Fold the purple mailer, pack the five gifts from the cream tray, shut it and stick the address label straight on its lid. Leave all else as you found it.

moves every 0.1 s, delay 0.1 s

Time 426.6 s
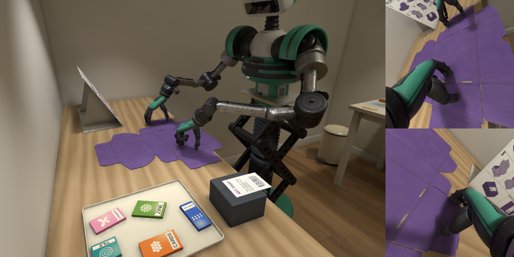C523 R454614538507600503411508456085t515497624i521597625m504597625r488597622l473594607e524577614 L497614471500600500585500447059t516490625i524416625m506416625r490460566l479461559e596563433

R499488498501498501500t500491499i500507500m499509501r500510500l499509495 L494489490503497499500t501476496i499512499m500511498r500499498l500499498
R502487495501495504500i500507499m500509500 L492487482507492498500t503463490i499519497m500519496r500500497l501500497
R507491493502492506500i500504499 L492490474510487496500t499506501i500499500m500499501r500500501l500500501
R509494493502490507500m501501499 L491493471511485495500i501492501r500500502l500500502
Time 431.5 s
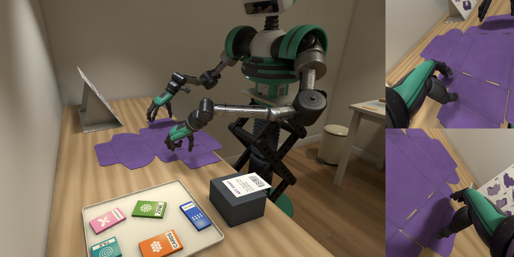C523 R460607533485599508425494434096t515488623i521604625m504606625r487607622l473601604e525576619 L489607450506595530598499483051t515486625i524420625m506419625r490460566l478461560e594560432

R513496495502489508500 L492495474511484496500
R513496494502489508500 L492495474511484496500
R512495495502489509500 L493496474511485495500
R513496495502489509500 L493495474510485495500
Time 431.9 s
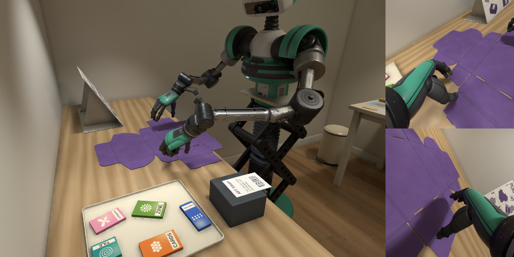C523 R465605530471595507438487423096t515488623i521604625m504606625r487607622l473601604e527575623 L486605439504588547600493505051t515486625i524420625m506419625r490460566l478461560e591559432

R514497495502489508500 L492496476510484496500
R514498494502489508500 L492496478510484496500
R516499494502488509500 L492497482511485495500
R518500495502488509500 L492498486511485495500
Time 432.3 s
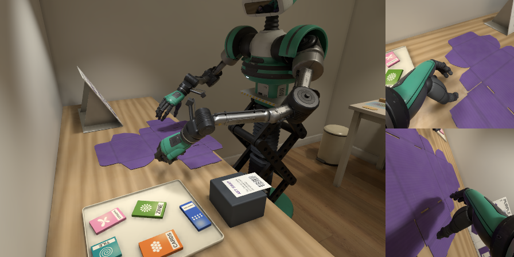C523 R471604527455589504457482412096t515488623i521604625m504606625r487607622l473601604e529573627 L482603430497578563594481528051t515486625i524420625m506419625r490460566l478461560e586558433

R520502495502488509500 L492499490510484496500
R521503495502488509500 L491499493510484496500
R522504495502488509500 L491500495511485496500
R522504495502488509500 L492500496511485496500
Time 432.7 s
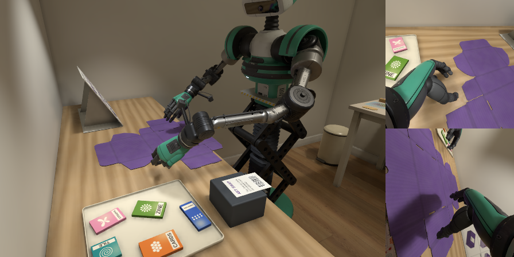C523 R479605525445583498473481406096t515488623i521604625m504606625r487607622l473601604e531572631 L478602427487569572586471543051t515486625i524420625m506419625r490460566l478461560e584558435

R522504494502488509500 L492500496511485495500
R521504495502488510500 L491500496510485495500
R521505495502488510500 L491500496510484496500
R521504495502488509500 L492500497511484496500
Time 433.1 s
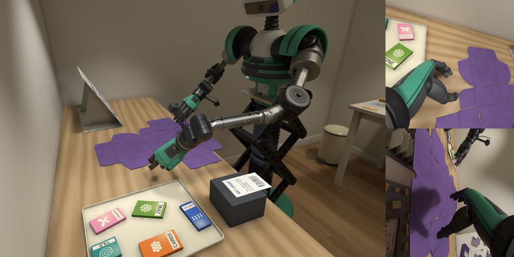C523 R489607522433573489496482402096t515488623i521604625m504606625r487607622l473601604e534571634 L473602426473556578570455556051t515486625i524420625m506419625r490460566l478461560e582558436

R522504495502488509500 L492500497511485495500
R522504495502488509500 L491499497511485495500e496497500
R521504495502488509500 L491499497511485496500e498497500
R521504495502488509500 L492500496510484496500
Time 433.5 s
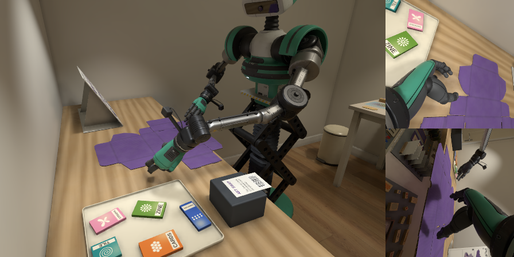C523 R498608519426564478516486402096t515488623i521604625m504606625r487607622l473601604e536570637 L469601424458545579552441561051t515486625i524420625m506419625r490460566l478461560e580557436

R521504495502488510500 L492500497510484496500
R521505495503488510500 L492500498511485495500
R521505495503488509500 L492499498511485495500
R520504496502488509500 L491499498511485496500
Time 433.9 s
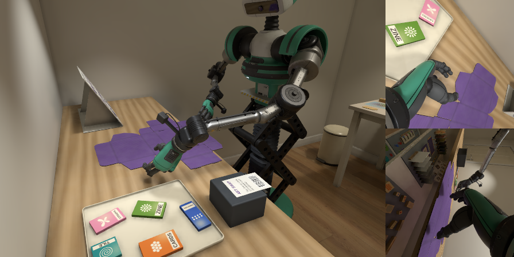C523 R507610517422554467535494407096t515488623i521604625m504606625r487607622l473601604e538570638 L465601423444536574533428561051t515486625i524420625m506419625r490460566l478461560e578557437

R520504496502488509500 L491500498511485496500
R519504496502488509500 L492499498510486496500
R512502497 L496499498506491497500
R504501499500498502500
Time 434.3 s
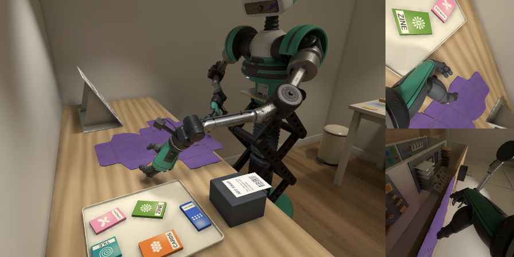C523 R513611515422547458547500412096t515488623i521604625m504606625r487607622l473601604e538570638 L462601422434531568520419556051t515486625i524420625m506419625r490460566l478461560e577557438

R501500499500499500500
R500500500
hold
hold
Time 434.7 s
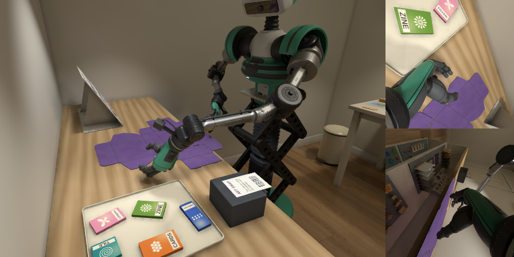C523 R513611515422547458548500412096t515488623i521604625m504606625r487607622l473601604e538569638 L462601422434531568520419556051t515486625i524420625m506419625r490460566l478461560e577557438

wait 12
R500506500
R500513500
R500512501
R500509501
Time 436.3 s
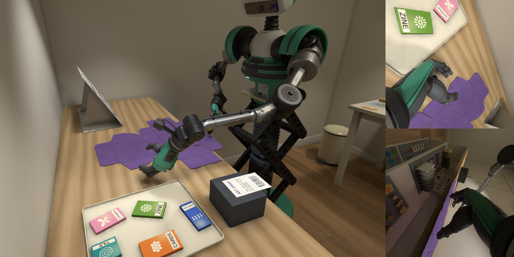C523 R513615515422547458548500412096t515488623i521604625m504606625r487607622l473601604e540571638 L462601422434531568520419556051t515486625i524420625m506419625r490460566l478461560e577557438

R500507500
R500507500
Ri501502499
Ri502502499
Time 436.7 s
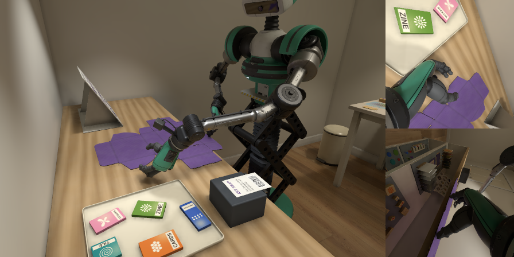C523 R513617515423547457548500412096t515488623i519604625m504606625r487607622l473601604e541572638 L462601422434531568520419556051t515486625i524420625m506419625r490460566l478461560e577557438

Ri502503499
Ri503504499
hold
hold
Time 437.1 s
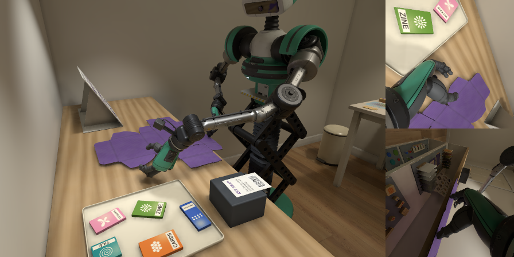C523 R513617515423547457548500412096t515488623i520606624m504606625r487607622l473601604e541572638 L462601422434531568520419556051t515486625i524420625m506419625r490460566l478461560e577557438

Ri503503499
hold
R500503500
R500504500i503501500
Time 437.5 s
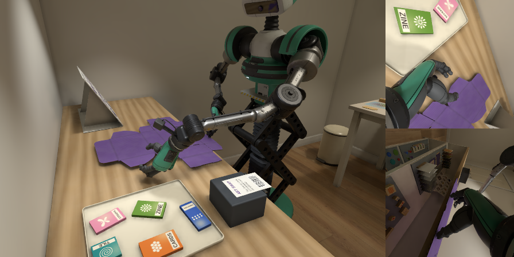C523 R513617515423547458548500412096t515488623i521607624m504606625r487607622l473601604e541572638 L462601422434531568520419556051t515486625i524420625m506419625r490460566l478461560e577557438

hold
Ri502500500
Ri502499500
hold
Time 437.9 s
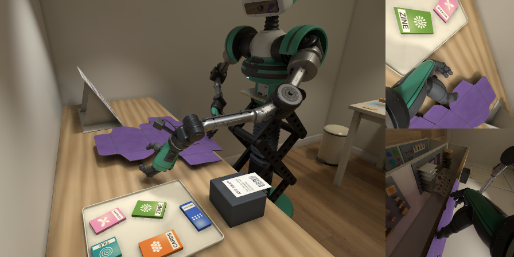C523 R513618515423547458548499412096t515488623i522608623m504606625r487607622l473601604e541572637 L462601422434531568520419556051t515486625i524420625m506419625r490460566l478461560e577557438

R500501500i501499501
Ri501498501
hold
Ri501498501
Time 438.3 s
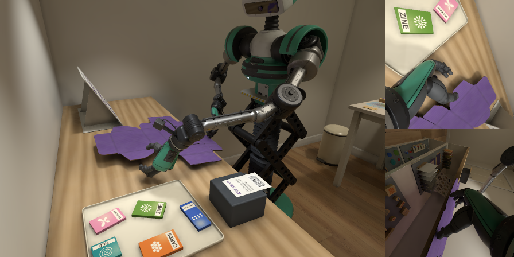C523 R513618515423547457548499412096t515488623i521607623m504606625r487607622l473601604e541572637 L462601422434531568520419556051t515486625i524420625m506419625r490460566l478461560e577557438

Ri501497501
hold
hold
hold
R499502501
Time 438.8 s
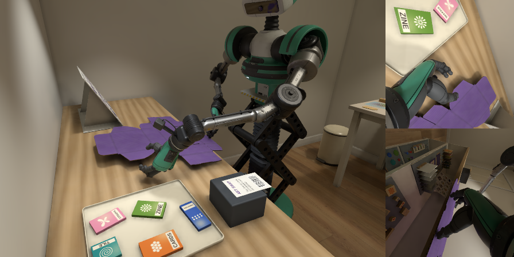C523 R513618515423547457548499412096t515488623i521607624m504606625r487607622l473601604e541572637 L462601422434531568520419556051t515486625i524420625m506419625r490460566l478461560e577557438

Ri501497501
R500502500
R500501500
Ri502496501
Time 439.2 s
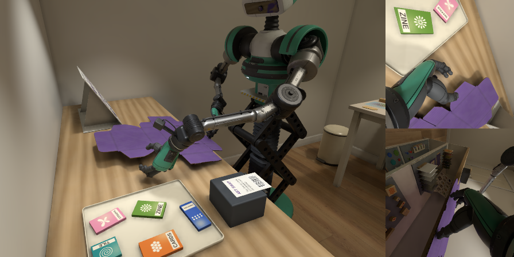C523 R513619515423547457548500412096t515488623i521606624m504606625r487607622l473601604e542572637 L462601422434531568520419556051t515486625i524420625m506419625r490460566l478461560e577557438

Ri502495501
Ri502494502
Ri501493502
Ri501492502
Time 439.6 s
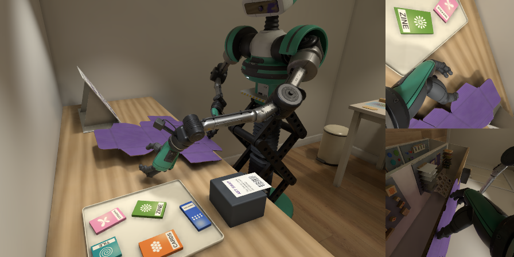C523 R513619515423547457548499412096t515488623i521604624m504606625r487607622l472601604e542572637 L462601422434531568520419556051t515486625i524420625m506419625r490460566l478461560e577557438

Ri501492502
Ri501492502
Ri500491502
Ri500492502
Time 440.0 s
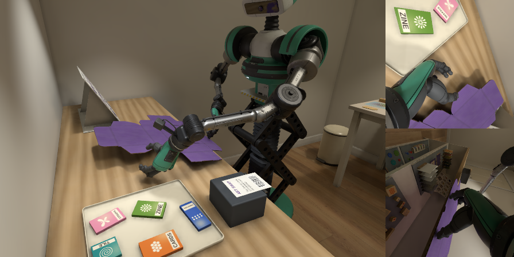C523 R513619515423547457548500412096t515488623i521599626m504606625r487607622l472601604e542572637 L462601422434531568520419556051t515486625i524420625m506419625r490460566l478461560e577557438

Ri500493502
hold
Ri500496501
Ri500497500
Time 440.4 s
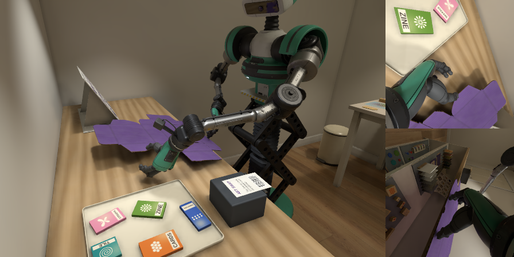C523 R513619515423547457548500412096t515488623i521596627m504606625r487607622l472602604e542572637 L462601422434531568520419556051t515486625i524420625m506419625r490460566l478461560e577557438

Ri500498500
Ri501500500
hold
Ri501500500
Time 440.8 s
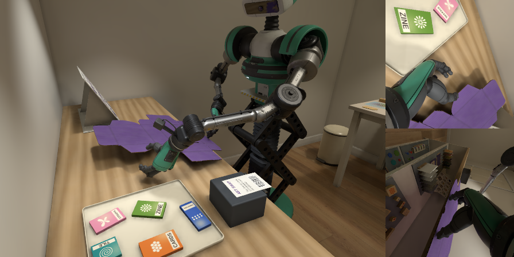C523 R513619515423547457548500412096t515488623i521596627m504606625r487607622l472602604e542572638 L462601422434531568520419556051t515486625i524420625m506419625r490460566l478461560e577557438

Ri501500500
Ri501501500
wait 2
Ri501502499
Ri501503499
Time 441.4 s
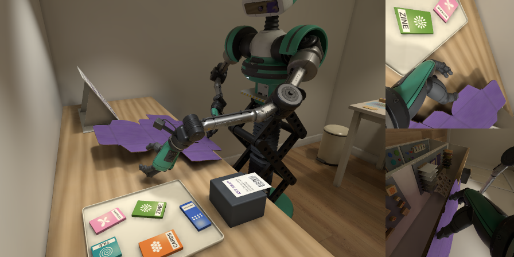C523 R513619515423547457548500412096t515488623i521596627m504606625r487607622l472602604e542572638 L462601422434531568520419556051t515486625i524420625m506419625r490460566l478461560e577557438

hold
hold
Ri500502499
hold
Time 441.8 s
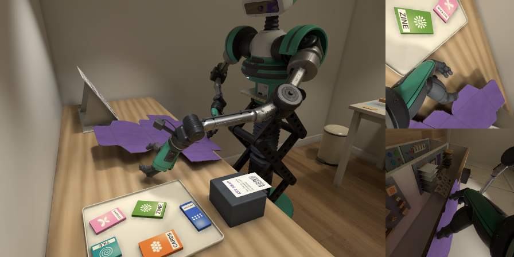C523 R513619515423547458548500412096t515488623i521598626m504606625r487607622l472602604e542572638 L462601422434531568520419556051t515486625i524420625m506419625r490460566l478461560e577557438

Ri501501500
Ri501501500
Ri501500500
Ri501499500
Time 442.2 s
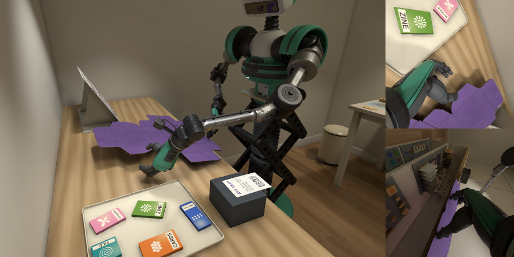C523 R513619515423547457548500412096t515488623i520599626m504606625r487607622l472602603e542572638 L462601422434531568520419556051t515486625i524420625m506419625r490460566l478461560e577557438

Ri501498501 L499500500
Ri501496501 L494500510
L488499523
Ri502498500 L486500527
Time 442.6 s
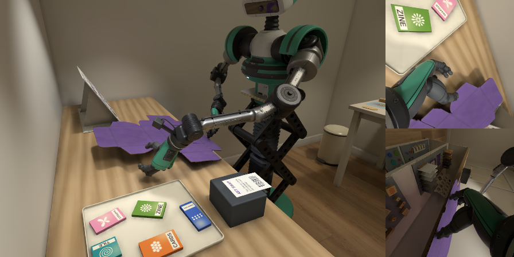C523 R513619515423547457548500412096t515488623i520598626m504606625r487607622l472602603e542572637 L458601428434531568520419556051t515486625i524420625m506419625r490460566l478461560e575558439

Ri502497501 L487500523
Ri502498501 L488499521
Ri502497501 L489499519
L493500514
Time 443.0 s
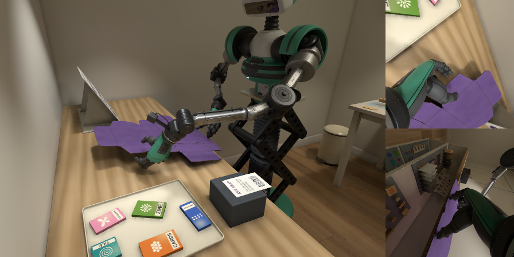C523 R513619515423547457548500412096t515488623i521598626m504606625r487607622l472603603e542572637 L454601436434531568519419556051t515486625i524420625m506419625r490460566l478461560e573558442

L497500506
hold
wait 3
Lt500495500i500503500m500503500
Lt500493500i500505500m500505500
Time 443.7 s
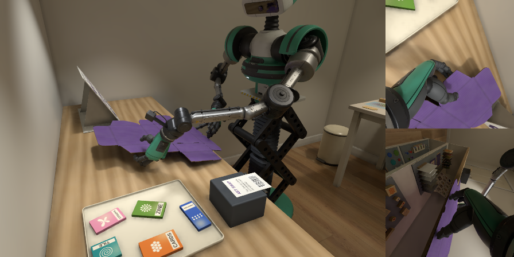C523 R513619515423547457548499412096t515488623i521598626m504606625r487607622l472603603e542572637 L453601438434531568519419556048t515484625i524421625m506421625r490460566l478461560e572559443

Li500505500m500505500
Ri501497500 Lt500495500i500505500m500505500
Lt500496500i500505500m500505500
Ri500497501 Lt500495500i500505500m500505500
